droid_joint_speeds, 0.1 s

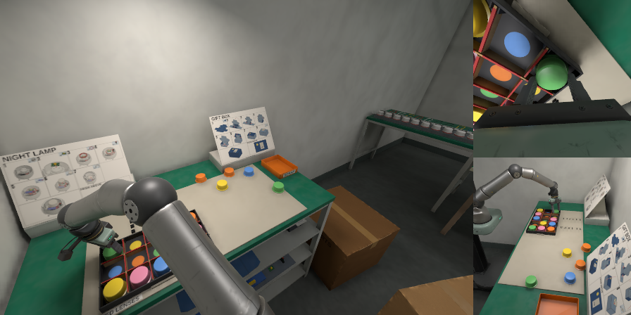R joints -16 52 23 74 -34 58 -86, 627 274 50, 14 -14 -98, 71 70 0, 56. Torso joints 474. Base. Camera 9 103 709, 73 -45 -52, -52 -85 0

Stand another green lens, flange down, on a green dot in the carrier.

[0.00, -0.01, 0.00, 0.01, 0.00, -0.01, 0.00, 0.40, 0.000, 0.000, 0.000, 0.00]
